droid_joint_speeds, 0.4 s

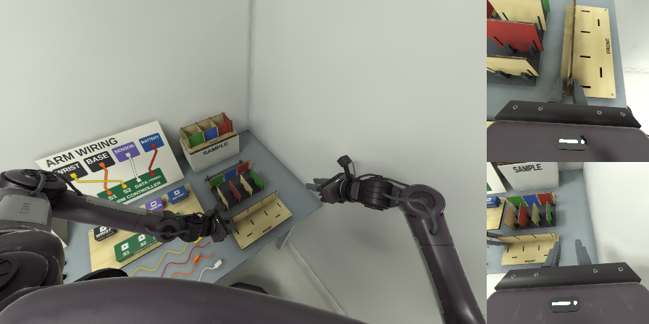R joints 7 33 -3 111 -69 -31 -129, 516 -162 211, 51 49 -71, 69 -72 0, 29. L joints 57 56 -120 109 9 -21 -118, 390 113 32, 46 -49 -74, -73 -69 0, 17. Torso joints 822. Base. Head 11 50. Camera 129 15 749, 63 12 -77, 19 -98 0

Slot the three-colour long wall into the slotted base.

[-0.01, 0.00, 0.00, 0.01, 0.00, 0.00, 0.00, 0.74, 0.00, 0.00, 0.00, 0.00, 0.01, 0.00, -0.01, 0.74, 0.001, 0.000, 0.000, 0.000, 0.00, 0.00]
